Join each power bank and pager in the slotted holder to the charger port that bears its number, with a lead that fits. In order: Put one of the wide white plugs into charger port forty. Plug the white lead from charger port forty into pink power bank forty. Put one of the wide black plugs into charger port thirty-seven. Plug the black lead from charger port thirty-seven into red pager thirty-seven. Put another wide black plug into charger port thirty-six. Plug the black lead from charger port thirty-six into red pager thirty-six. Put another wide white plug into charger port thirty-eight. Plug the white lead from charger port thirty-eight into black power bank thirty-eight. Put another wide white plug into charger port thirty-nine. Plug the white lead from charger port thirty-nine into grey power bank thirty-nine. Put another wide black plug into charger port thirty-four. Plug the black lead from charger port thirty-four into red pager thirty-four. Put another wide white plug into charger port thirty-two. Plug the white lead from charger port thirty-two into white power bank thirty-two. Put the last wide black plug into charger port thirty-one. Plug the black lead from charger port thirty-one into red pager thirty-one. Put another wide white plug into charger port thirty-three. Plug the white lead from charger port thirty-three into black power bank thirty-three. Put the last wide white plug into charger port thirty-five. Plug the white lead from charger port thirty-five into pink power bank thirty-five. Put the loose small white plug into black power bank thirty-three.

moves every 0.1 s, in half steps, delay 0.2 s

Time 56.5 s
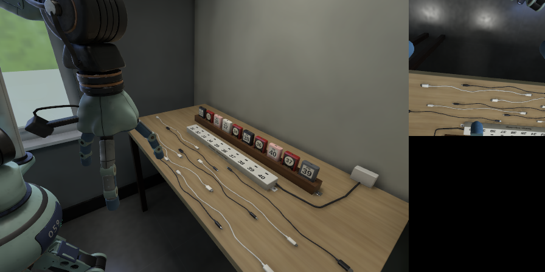C528 R465557318500600500479500598142t500418647i571541647m429541647e384478346

hold
B504500504
B514501514
B527502528
B540503541
B550505552
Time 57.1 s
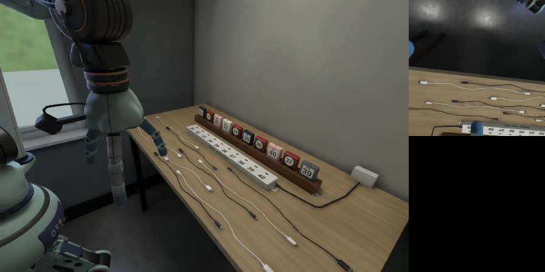C528 R471557323501600500475500597142t500418647i571541647m429541647e390478349

B557506560
B561506563
B562506564
B558506560
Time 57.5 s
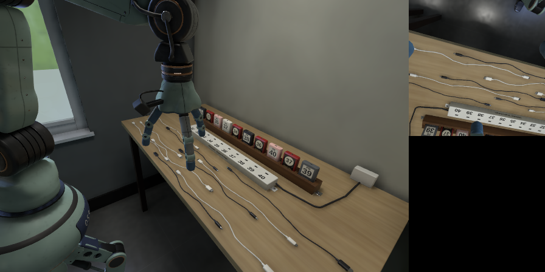C528 R493557346500600500461500592142t500418647i571541647m429541647e406478357

B551506554
B542504544
B531503533
B518501520
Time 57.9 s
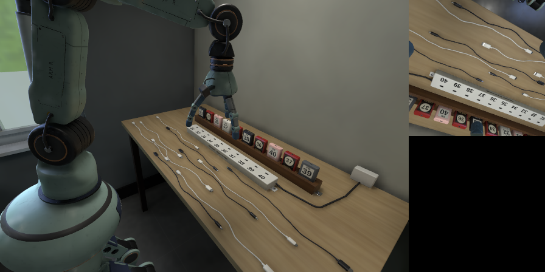C528 R517557380500600499444500583142t500418647i571541647m429541647e431478376

hold
hold
hold
hold
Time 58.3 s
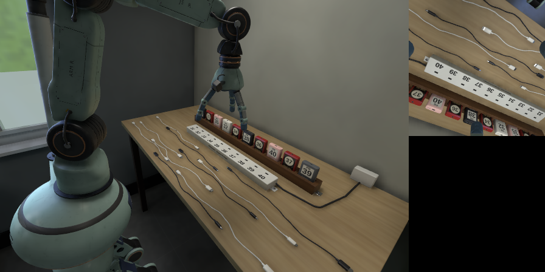C528 R520557386500600500441500581142t500418647i571541647m429541647e435478379

hold
hold
hold
R497508503504516501500t500503500i497498500m503498500
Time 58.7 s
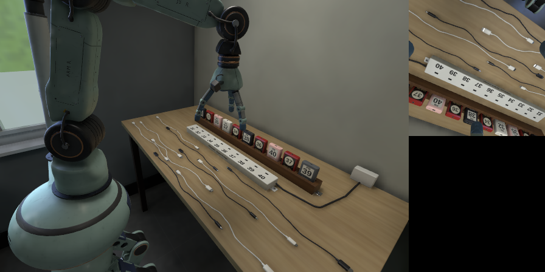C528 R520557386500600500441500581142t500418647i571541647m429541647e434478379

R497514509507530504500t500512500i490494500m510494500
R497518511509536506500i490494500m510494500
R496518513509536506500t500510499i491495499m509495499
R494518511507536507500t500507500i491495500m509495500
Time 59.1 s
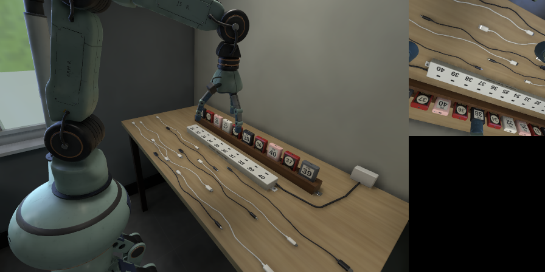C528 R519559387499600503453496588132t500426647i564537647m436537647e435478379

R496518510507536507500t500505500i490495500m510495500
R496518510507536507500t500505500i490494500m510494500
R496518510506534508500t500506500i490494500m510494500
R496516510506534508500t500508500i490494500m510494500
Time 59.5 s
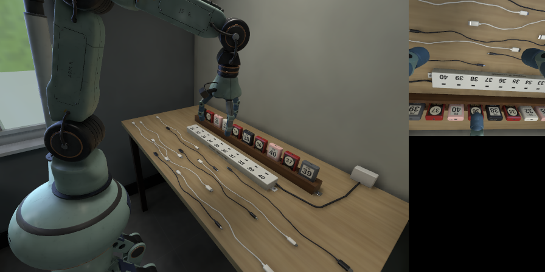C528 R518563389496599510480489597108t500435647i552530647m448530647e437479379

R497516511506536508500t500508500i490494500m510494500
R497516511506536508500t500509500i490494500m510494500
R496518510506534508500t500509500i490494500m510494500
R496518510506534511500t500509500i489494500m511494500
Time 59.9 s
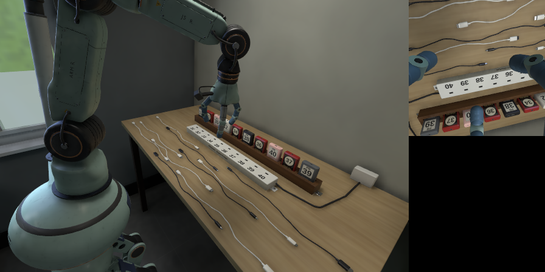C528 R517567392492598516511485598080t500446647i539522647m461522647e439479379

R496518510506536511500t500511500i489494500m511494500
R497518511506536511500t500512500i489494500m511494500
R496516510506534511500t500512500i489494500m511494500
R496516510504534513500t500512500i489493500m511493500
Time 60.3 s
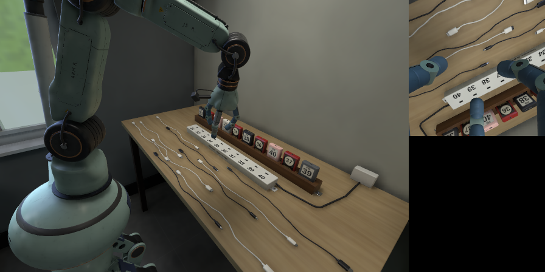C528 R516571395490597523537482591052t500459647i527515647m473515647e441480379

R496518510504534513500t500513500i490494500m510494500
R496518510503534514500t500513500i495497500m505497500
R496516510503534514500t500513499i496498499m504498499
R496516510503534514500t500502499i496498498m504498498
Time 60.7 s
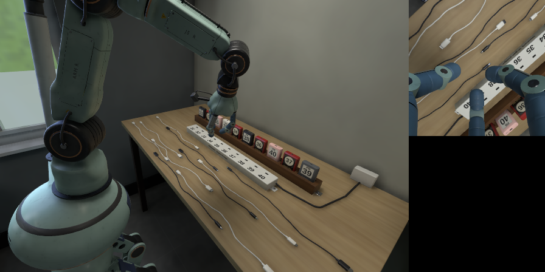C528 R516574397487595528558484580027t500473647i516509647m484509647e443481379

R496518510503534514500t500504497i490494495m510494495
R496518510503534514500t500501500i498499499m502499499
R497518511503534514500t500508498i494496497m506497497
R497516511502534516500t500511496i490494494m510494494
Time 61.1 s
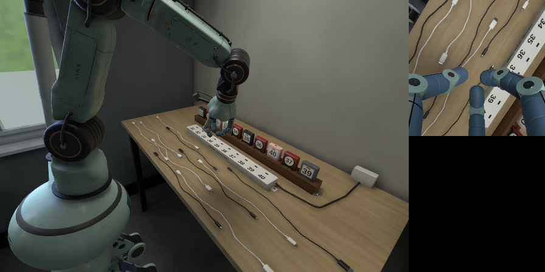C528 R514578399485593534580491560010t500481645i509505644m491505644e446482378

R496516510502534516500t500513494i486492491m514492491
R496516510503532517500t500496502i504503503m496502503
R496518510503532517500t500495503i503503503m497503503
R496518510502532518500t500494503i505504503m495504503
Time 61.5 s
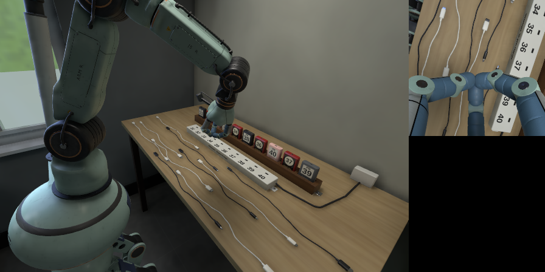C528 R514582402483590540593501537000t500489643i506502643m494502643e448483378

R496516510500532517500t500502500i497499499m503499499
R496516510500532517500t500500502i504503502m496503502
R496518510502532518500t500500501
R497518511500532520500
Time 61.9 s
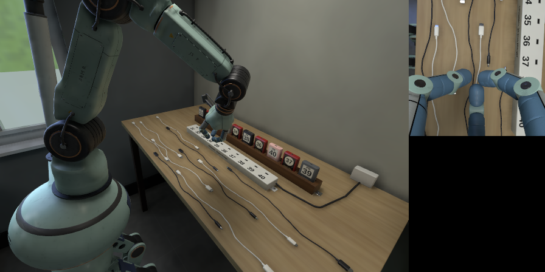C528 R513586404482588544598513514006t500486646i508505645m492505645e451484378

R497520511500532520500
R494520511500532520500
R494520511500530520500
R496522513502530521500
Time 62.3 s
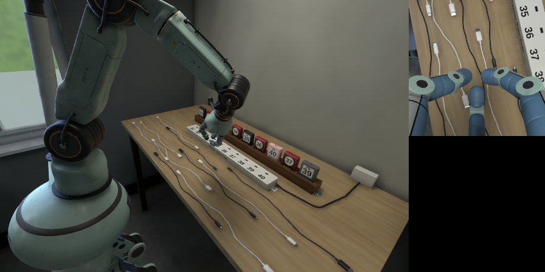C528 R512589407480585549596526493013t500485646i513507647m487507647e453485378

R496524513500530523500
R496524513497528523500
R494524514497528523500
R494528514499528524500
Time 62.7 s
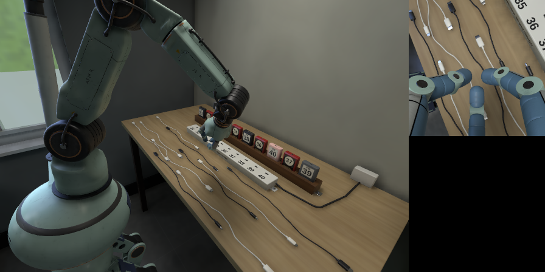C528 R511594409478582553587541472014t500485646i513507647m487507647e457487378

R494532514499528524500
R494538517497526525500
R492542520496524527500
R490556527497522528500
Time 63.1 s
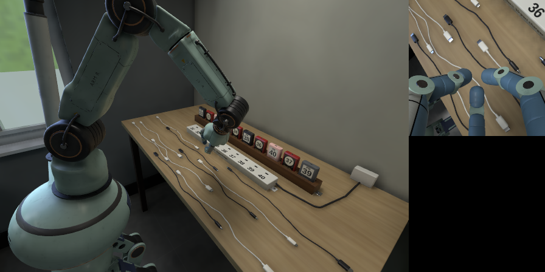C528 R509602413475578557568557453014t500485646i513507647m487507647e464491379

R489570531496518530500
R489584534495514531500
R489588537496510530500
R493556524497506517500
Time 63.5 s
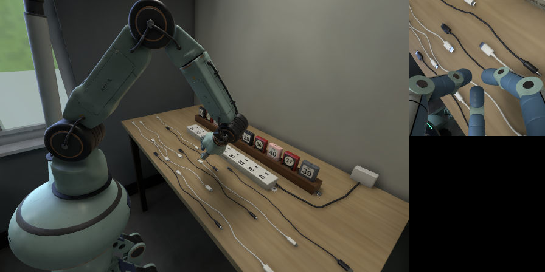C528 R507616420465573559546568443014t500485646i513507647m487507647e476501382

R497520509
hold
hold
hold
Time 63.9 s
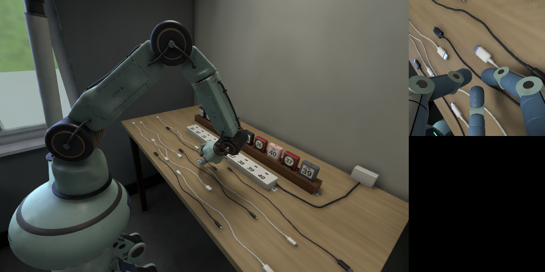C528 R506623423461571559539571441014t500485646i513507647m487507647e482507384

R500500500
R502512513500496500500
R505534535500492500500
R506542540500492500500
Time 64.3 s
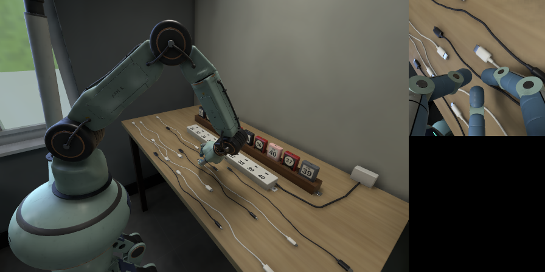C528 R506624423461571559539571441014t500485646i513507647m487507647e482507384

R502532524
R497518506
R497514500
R499510501500500500500
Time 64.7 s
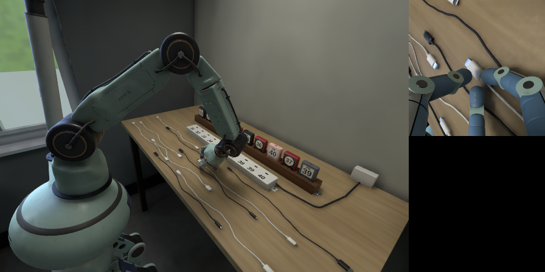C528 R507631429458571557542571443014t500485646i513507647m487507647e486513389

R500508503
R499504501
R497502503
hold
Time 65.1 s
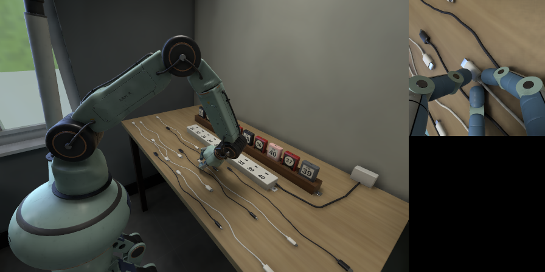C528 R506633430458571557542571443014t500485646i513507647m487507647e487515389

R497500503
R497502503
R497506503
R499506501
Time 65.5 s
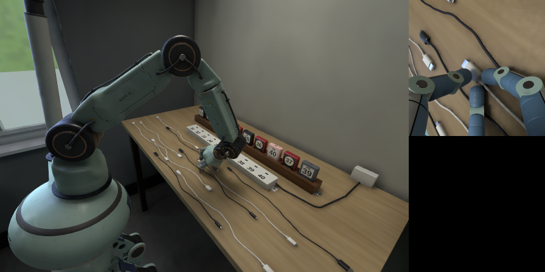C528 R506633430458571557542571443013t500485646i513507647m487507647e487515389

hold
Ri501503501m499502501
Rm499503501
hold
R499504501i501504501
R500506503i502504501m498504501
R500508503
Ri502505501m498505501
Ri503506502m498506502
